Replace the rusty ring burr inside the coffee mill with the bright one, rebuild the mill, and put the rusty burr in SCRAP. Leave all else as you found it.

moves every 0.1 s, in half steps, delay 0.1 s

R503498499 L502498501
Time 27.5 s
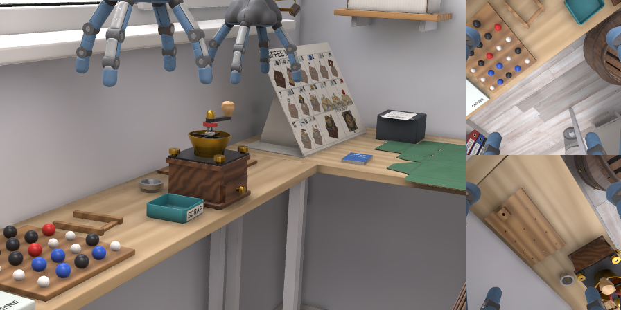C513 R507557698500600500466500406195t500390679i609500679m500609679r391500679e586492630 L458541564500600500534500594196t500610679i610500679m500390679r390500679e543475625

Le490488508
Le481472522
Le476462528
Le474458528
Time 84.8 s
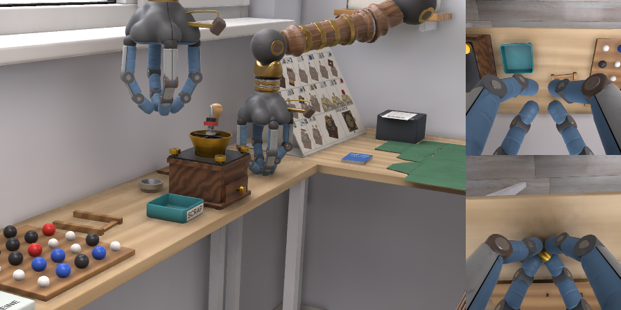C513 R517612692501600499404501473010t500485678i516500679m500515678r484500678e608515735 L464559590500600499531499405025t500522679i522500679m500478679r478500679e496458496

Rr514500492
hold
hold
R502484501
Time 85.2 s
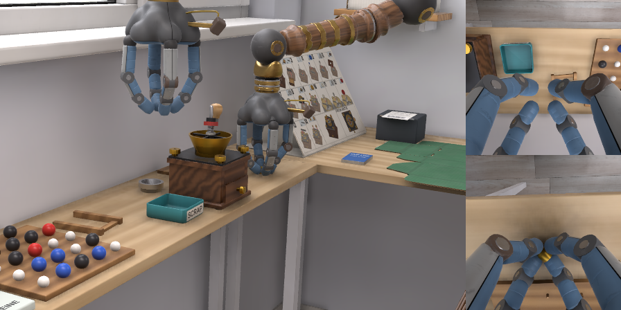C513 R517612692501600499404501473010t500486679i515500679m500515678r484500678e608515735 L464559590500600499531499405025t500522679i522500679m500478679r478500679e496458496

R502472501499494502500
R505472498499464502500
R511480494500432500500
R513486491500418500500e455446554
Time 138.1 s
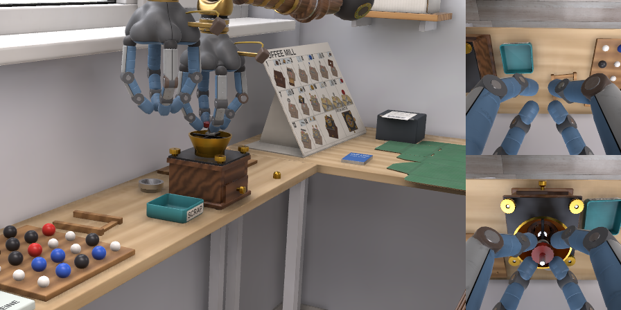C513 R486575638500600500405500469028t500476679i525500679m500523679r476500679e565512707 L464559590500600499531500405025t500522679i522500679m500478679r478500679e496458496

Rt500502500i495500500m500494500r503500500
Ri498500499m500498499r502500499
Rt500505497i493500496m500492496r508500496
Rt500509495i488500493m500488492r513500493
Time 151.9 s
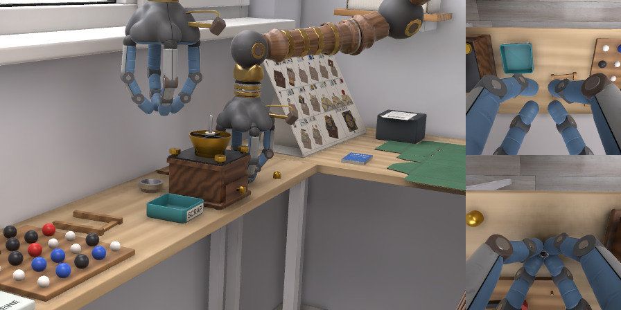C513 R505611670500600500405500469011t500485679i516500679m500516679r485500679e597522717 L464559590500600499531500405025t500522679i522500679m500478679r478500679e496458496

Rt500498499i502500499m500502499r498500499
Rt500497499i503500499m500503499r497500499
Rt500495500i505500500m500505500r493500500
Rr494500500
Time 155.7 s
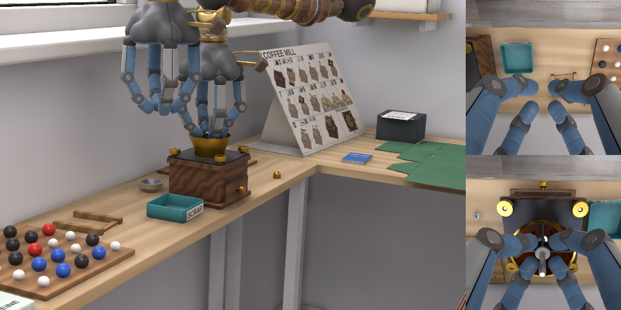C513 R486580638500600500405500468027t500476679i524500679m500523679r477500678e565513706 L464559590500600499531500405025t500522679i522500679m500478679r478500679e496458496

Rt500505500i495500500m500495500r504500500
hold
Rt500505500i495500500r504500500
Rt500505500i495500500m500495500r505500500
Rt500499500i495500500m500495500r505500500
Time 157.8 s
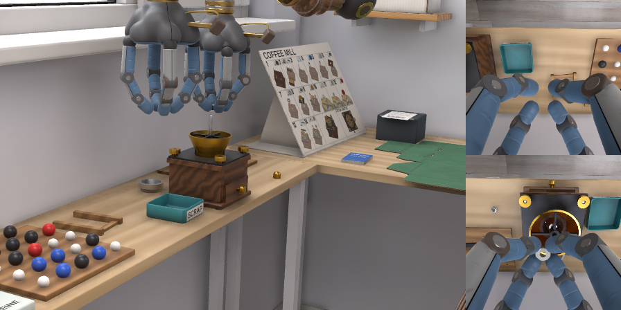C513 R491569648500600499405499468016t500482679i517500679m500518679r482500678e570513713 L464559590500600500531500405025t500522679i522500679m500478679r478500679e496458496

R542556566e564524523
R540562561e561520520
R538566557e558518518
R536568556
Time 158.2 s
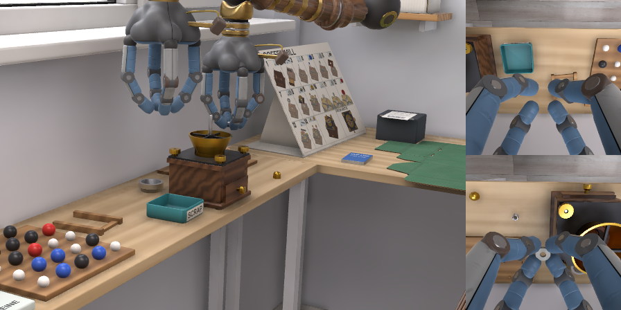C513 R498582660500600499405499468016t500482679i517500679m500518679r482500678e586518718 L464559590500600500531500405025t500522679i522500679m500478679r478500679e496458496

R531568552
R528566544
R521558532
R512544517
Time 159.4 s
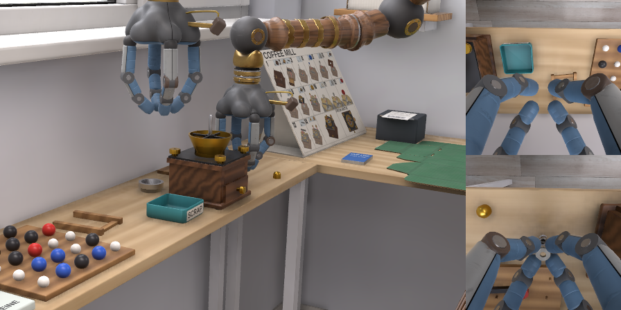C513 R505607670501600500405501468016t500482679i517500679m500518679r482500678e596522717 L464559590500600499531500405025t500522679i522500679m500478679r478500679e496458496

R502524501e492498498
R502522501
R504512502
hold
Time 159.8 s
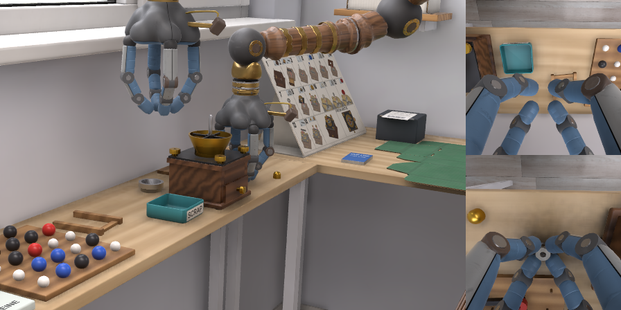C513 R505611670501600500405501468016t500482679i517500679m500518679r482500678e596522717 L464559590500600499531500405025t500522679i522500679m500478679r478500679e496458496

hold
hold
R502500501i496499498m499496498r504499498
Rt500501499i499500499m500499499r501500499
Rt500499500i501500500m500501500r499500500
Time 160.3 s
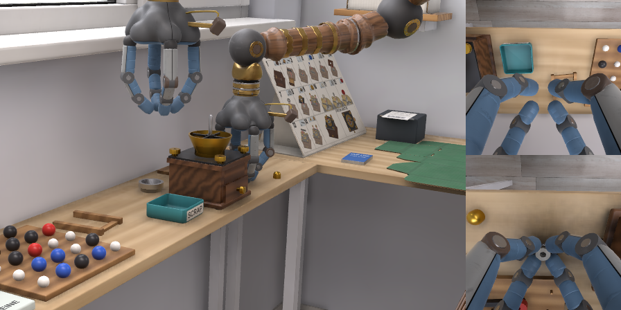C513 R505611670501600500405501468017t500482679i518500679m500518679r481500678e596522717 L464559590500600499531500405025t500522679i522500679m500478679r478500679e496458496

Rt500498500i501500500r499500500
Rt500498500i502500500m500502500r498500500
Rt500498500i503500500m500503500r497500500
Rt500496500i504500500m500504500r496500500
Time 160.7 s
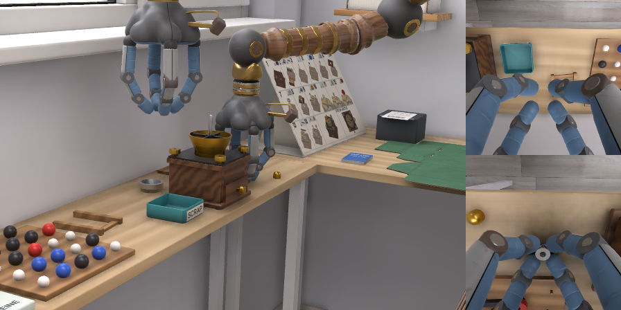C513 R505611670501600500405501468022t500479679i520500679m500520679r479500678e596522717 L464559590500600499531500405025t500522679i522500679m500478679r478500679e496458496

Ri504500500r497500500
hold
hold
Rm500501500
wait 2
R502474501 L527510523507490499500t500496500i496500500m500504500r505500500
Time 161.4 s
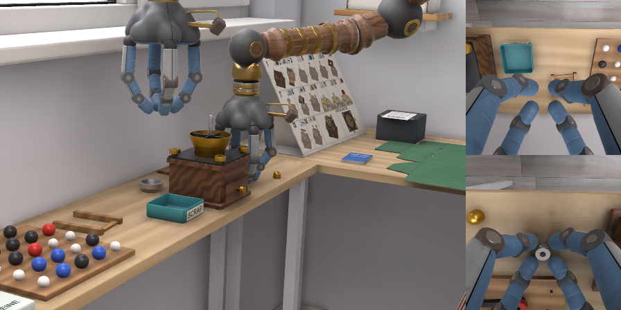C513 R505611670501600500405501468028t500476679i524500679m500523679r476500678e596522717 L464559590500600499531500405025t500522679i522500679m500478679r478500679e496458496

R500450500t500503500i497500500m500498500r502500500 L552524549514478498500
R491438496495494502500t500505500i495500500m500495500r504500500 L568530562514476498500t500495500i495500500m500505500r505500500
R478436490490486502500t500505500 L572532569514478498500t500495500i495500500m500505500r506500500e519562520
R465434486490482502500t500505500i495500500m500495500r504500500 L575534572515478496500t500496500i495500500m500505500r505500500e520564523
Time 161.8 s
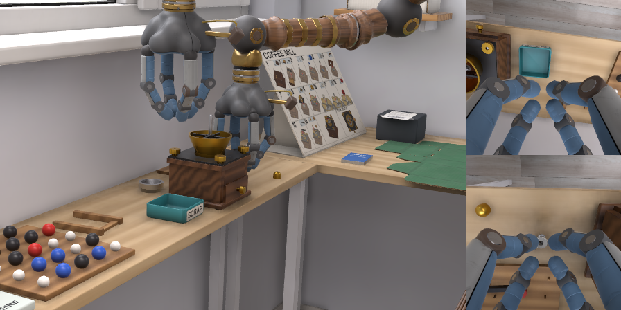C513 R502598669500600496407499463020t500480679i520500679m500520679r479500679e594520720 L477566603501599510547508412015t500517679i518500679m500482679r483500679e501471498

R456434482489482504500t500505500i495500500m500495500r504500500 L572534569513478495500t500495500i495500500m500505500r506500500
R450434479488482503500t500505500i495500500m500495500r504500500 L562528557513478495500t500495500i495500500m500505500r506500499
R451436477488482503500t500506500i494500500m500495500r504500500e443466513 L548520544513480495500t500495500i495500500m500505500r506500500
R449438476487482505500t500506500i494500500m500495500r505500500e443466513 L528510524508488497500t500495500i494500500m500506500r506500500
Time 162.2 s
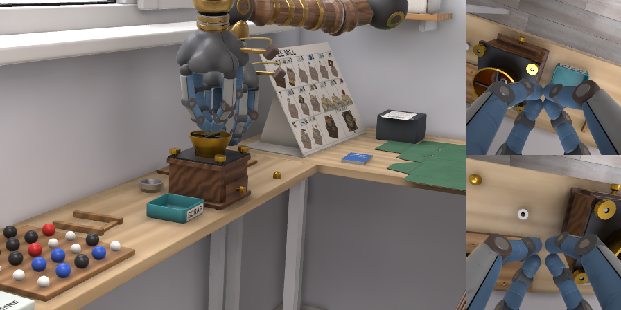C513 R491584664499599488413493451009t500486679i515500679m500515679r483500679e583514723 L490572617502598520562514423006t500512679i513500680m500487680r488500680e508484502

R451442477487480505500t500506500i494500500m500495500r505500500e449470510 Lt500494499i493500499m500507499r506500499
R460452482487482505500t500506499i493500499m500494499r505500500e460474506 Lt500496498i495500497m500505497r506500497
R468464488489484506500i493500499m500493499r506500500 Lt500493496i491500495m500509495r510500494
R483480494493490506500r506500499 Lm500509495
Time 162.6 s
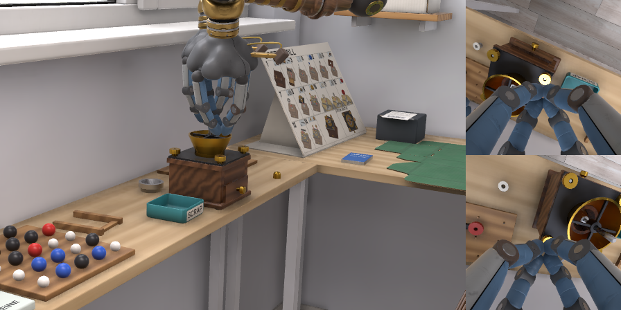C513 R481573659498598479421486440002t500490680i512501681m500512680r487500680e574508724 L491573618502598521563515424003t500511680i512500680m500488680r489500681e508485502

Rr508500499 Lt500493497r510500495
R504498500t500507497i490499495m500492496r507500496
Rt500508496i489500494m500491495r508500495
Ri490500494 Lt500494497r509500495
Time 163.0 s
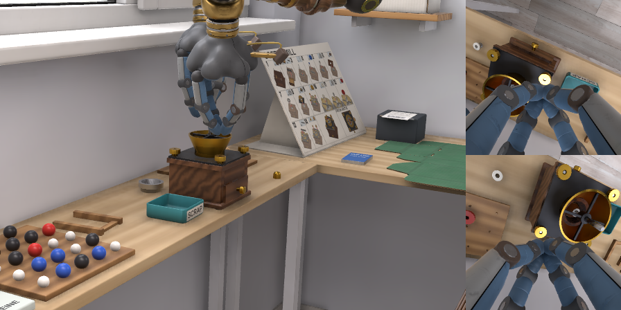C513 R480572659498597478422484439001t500490681i511501681m500511681r488500680e574508724 L492572618502598521563515424003t500510680i511500680m500488680r489499681e509485502

Lt500495497
Rt500507496 L501500503i492500496
R504500502i491500495 Lm501508496
Rt500506496 Lr508499496
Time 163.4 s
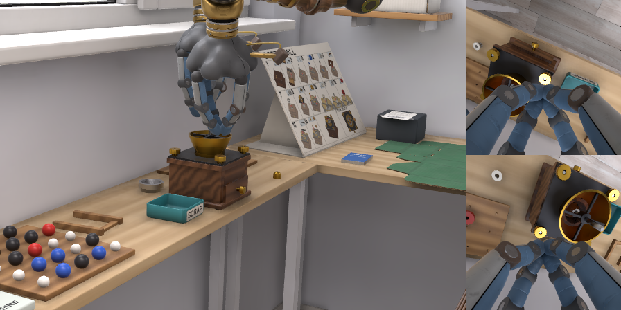C513 R480572659498597478422484439001t500491680i511501681m500511681r488500680e574508725 L491573618503598521563515424003t500511680i511500680m500488680r489499681e508485502

Ri491501495r507500496 Lt500495497
Rm499492495
Rt500506497
R502502501499524493500i492501495 L502502501501524507500
R501508498498566481500t500505497m499493496 L503508503502566519500i493500496
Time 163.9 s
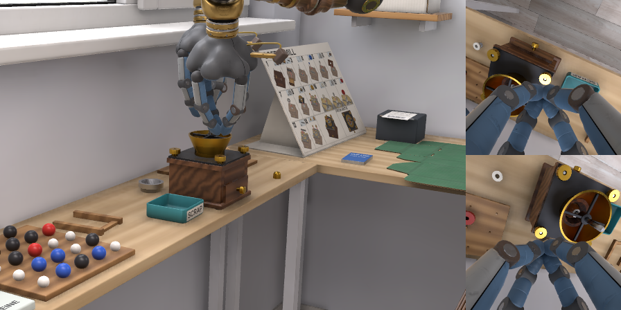C513 R480573659498597478417486445001t500490680i511501681m499511680r488500680e574509723 L491573618502598522556517419003t500511680i511500680m500488681r489499681e507484502

R502516496498594475500e502528457 L504514506503594526500t500496497
R500524496498602471500i492501496e499524455 L502522505504602530500m501507496r508499496e442434520
R499528493499602469500e493520453 L501526507504602535500e445436529
R501530494502602468500r506500496e491516454 L503528508501600536500i493500496
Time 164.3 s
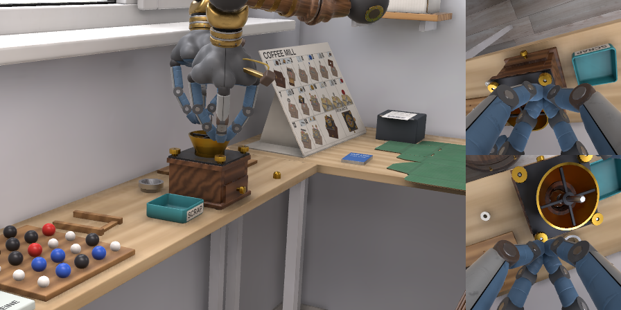C513 R480579657504597476404511527001t500490680i511501681m499511680r488500680e575515713 L491579620495597525471522407004t500511679i511500680m501488680r489499681e496470506

R503526495504600469500e491514458 L504524506498598532500r507499496
R502520496505598469500i493501496e493512464 L504518506496598531500
R502512496506598472500t500504497r506499497e495510467 L505510504495598531500m502507496
R503504499507598475500i493502496e501510470 L504504502494596528500
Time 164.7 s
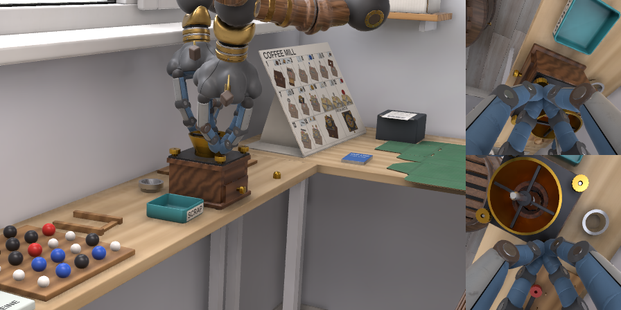C513 R480583656508597475446525580001t500490679i511501680m499511680r487500680e574518705 L491583621492596526416507447003t500511679i511500680m501488680r489499680e484455518

R504500502508596477500 L502498501492594527500i493501496
R502498501508594477500m499494496 L504498502492594527500t500496497
R503498499508592477500i493501496e499506478 L504498502491590524500i494501496m501506496r506499496
R504512500505562485500 L502510501492560516500e482466558
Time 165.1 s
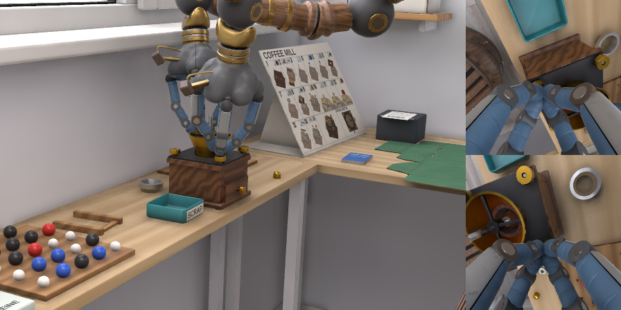C513 R480583656508597475525522594001t500490679i511501680m499511680r487500680e576521698 L491583621491596527404485522004t500511679i512500679m501488680r490500680e475439536

R502526501502520496500 L502524501497520505500e502522505
R502520501498470508500i494502497 L503522497504470491500t500496498r506498497e518556456
R503518497496428518500i496503498 L501518498507428479500i495499498m502504498e531578433
R503518497494408523500t500504497 L502516501508408473500t500496497e543592421
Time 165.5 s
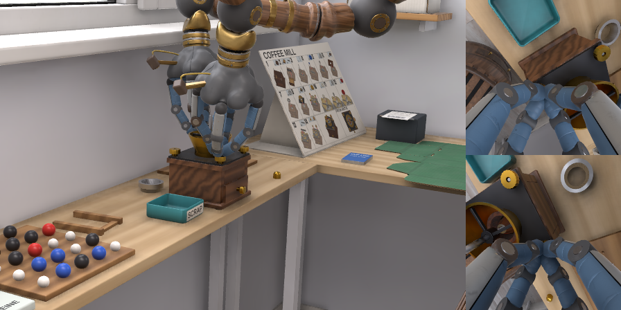C513 R480584656507597476502524597001t500489679i509501679m497510678r487499680e575520700 L491585620491596527400491501003t500513679i510503678m500490678r489500680e478446529

R503518499491402524500m501496498r506500497 L501516503509400471500t500496497r506498496
R501516498491400524500i497503498m502496498 L503516503509398471500i497497499m503503499
R502516496491398524500i497504498e484484530 L505516504509398471500m503503498
R502514496491398524500t500504497m503498499r506501496e483480532 L505514504509400471500t500496498i498496499m502503498
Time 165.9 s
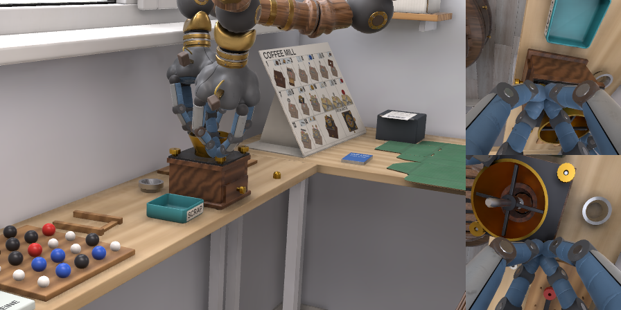C513 R480585657507597476432522569000t500488679i509501678m495508676r486497680e574518706 L491585620491596526427512432004t500514679i509503677m501490678r489500679e491466511

R502514496491400524500i498504499r505501497e485480528 L506514505511400472500i499496500
R502514496491400524500m504500500e486480526 L507514508511398472500t500497498i500495500
R504512495491400524500e486480526 L507512508511400472500
R503512495490398526500e486480526 L507512508511400472500i501494501
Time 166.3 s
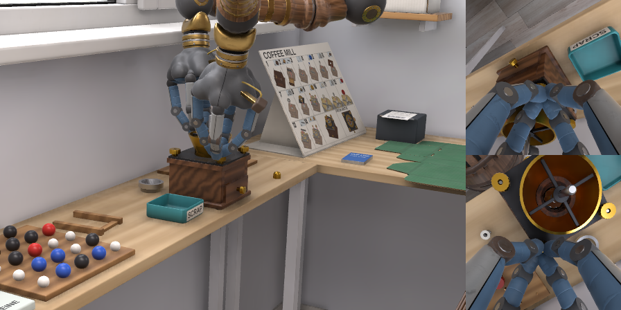C513 R480585657508597477401506492000t500488679i511503679m497507676r487495678e571513713 L491585619491596526506527404006t500514679i508503675m502488678r490500679e509487503

R503512495490398526500e486480526 L507512510511398472500t500497498i501494501
R503512493489400524500i495501498r504502498e485478524 L504512511511398472500t500494497i497495500m500508496r509499496
R505512494489400524500t500504498m502501500r503502498e484478521 L502512510510400474500t500492496i494496498m498510495r511499495
R505512494491402524500t500507497i491499496m502496498r507503497e485478522 L504512511510402474500t500490497i492496498m498512495r512500495
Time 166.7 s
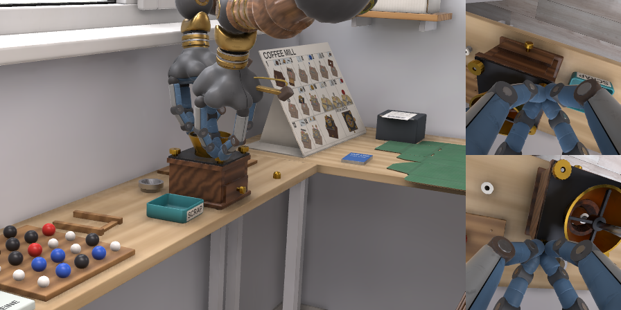C513 R480585657508597476427489432000t500489678i512504680m497508677r487496678e568508719 L491585619491596526568525431006t500514678i509502676m503488679r491498679e531506503

R505512494491406524500t500511495i483499491m502489494r514502493e484478519 L504512511510406474500t500489496i490497496m498514493r513501494
R504512495490412522500t500509497i487498494m502492497r511502496 L506512511509414476500t500489496i488498495m498516492r514502493
R503514495491418520500t500508498i488497495m503493498r510502496 L503512512509418476500t500488494i487499493m498518490r516502491e559546538
R503514493493416521500i488497495 L503514512509416476500t500487494i485499492m497519490r517502491e557542539
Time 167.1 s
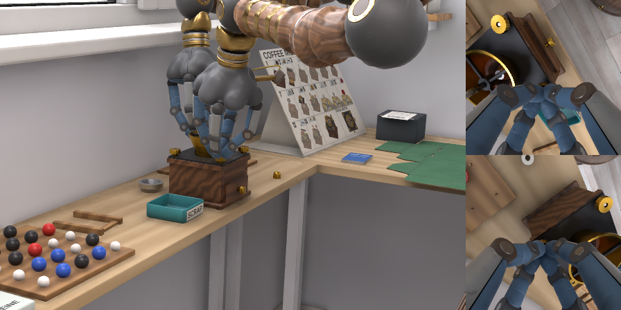C513 R480585657508597476495477403000t500491678i512504681m497509678r487498680e565503724 L491585619491596525600510498005t500512680i509501678m503487680r492497679e548519510

R503514493492410523500i487497494m503492497r511502495 L503514512510410474500t500485493i484499491m497521489r518502490
R504514491489404524500t500508496i485497493m502490495r512501494 L502514514512406475500t500484492i483499490m497522488r519503489
R506516492489404524500t500509496i484497492m502489494r514501493e483478512 L501514516512404475500t500484491i481499489m497523486r520503488
R506516492491404524500t500510495i482497491m502488493r515501492 L500514515512404475500
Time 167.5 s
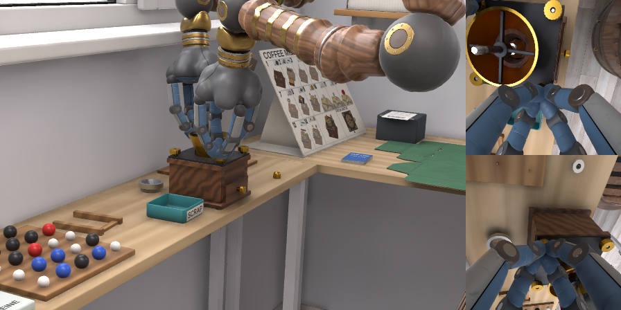C513 R480585657508597476563477426000t500491679i511504681m497509679r487498680e561497728 L492585619491596525577490563004t500511680i509500679m503488681r492497679e563527521

R504514491491402524500t500511494i481496490m503486492r517501491 L497512516512404475500t500483491r521503488
R504514491491402524500t500512494i480496490m503485492r518501491 L495510515512404475500t500484491m497524486
R504504491492426518500t500514493i479496488m503484491r519502489 L494502513509424480500
R504490491494464508500t500515492i478495488m503482490r521502488 L493490510506462492500e502502510
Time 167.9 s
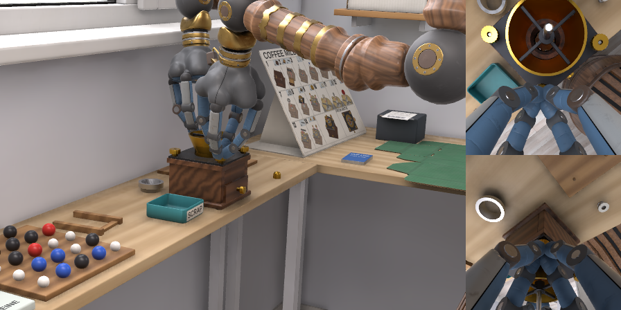C513 R480584657508597476596486476000t500492680i511504682m497508679r487498680e558492730 L492584620492596525526478594004t500510680i508499679m501487681r490496681e572532531

R506486492498500499500i477496487 L496484509504500502500e474490479
R505488494501530494500t500512493i480497488m503485491r518502490 L497488505502530510500e465484466
R505492494502544490500t500513493i478497487m502484491r519502489e505506498 L500492504500544513500
R504498500503548488500i480497487e505508494 L502494505500548515500t500488493i485501491m498521487r518503489
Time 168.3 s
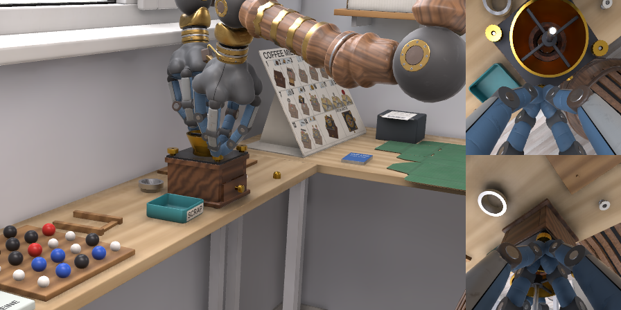C513 R480582656508597476587481455000t500492680i510503682m497508679r487498681e559493731 L491583621492596526549481585004t500510680i508499679m502487682r492498680e566530525

R505500503505562485500t500514492i479497486m503483490r520502488 L503496503496562518500t500495497i495500497m498511494r508502496
R504500502505582480500t500513492i480497487m503484490r519502489 L503498499494580522500t500496497i496500498m498510495r506502496
R502496501506590478500i479497487r520502489e513522486 L502496496494588523500m498510495
R504492502507590479500 L500490496494588522500i495499497
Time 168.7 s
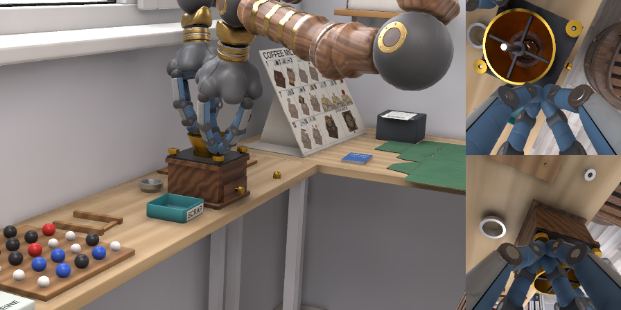C513 R480582656508596475548474416000t500492680i511503681m497508679r487498681e562497729 L491582621492596526587495548006t500512680i509499679m501486682r491498680e554523515

R502484505508590482500t500508495i487497492m503492495r512501493 L498482495494590517500i496499497m497510494r507501496
R506476507507590485500t500505497i491497495m504496497r508501496 L499474493493590515500
R506470507506590487500i491496495e529526496 L499470493493590515500t500495497i496498498m497509495
R505470509504592486500t500505497i491496495r508500496e526526492 L499468493496590514500i496498498m498509495
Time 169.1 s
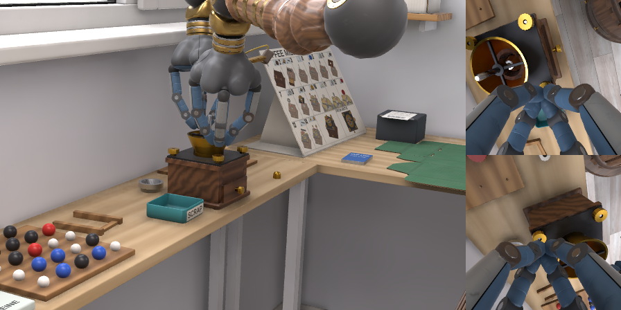C513 R480576658501597477471478407000t500491680i512502682m498509679r486498681e569503727 L491576619498597524596509472006t500512680i510499679m501486681r491499680e534510506

R505474509502592486500e525528483 L499472493497592512500
R504480506500592485500r507500496e525530474 L501480494498594514500
R504488502500576487500i491497495e516524474 L502488496500576513500r506501496
R504496500499538493500r507501496 L503494499501536507500
